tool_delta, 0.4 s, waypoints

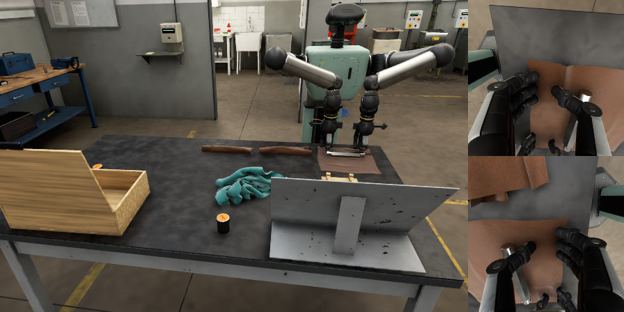R 440 648 1319, 1 100 0, 19 0 98, 31, tips 0 -26 144, 23 24 146, 0 24 147, -23 24 146. L 598 649 1292, 1 100 1, -18 1 -98, 20, tips 0 17 142, 23 -19 145, 0 -20 145, -23 -19 145. Base. Camera 666, -1 46 89, 100 3 0

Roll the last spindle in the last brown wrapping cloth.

R500496501500500500485t500508500i500493500m500492500r500492500 L500504501500500500480t500492499i500507500m500507500r500506500 B500500500
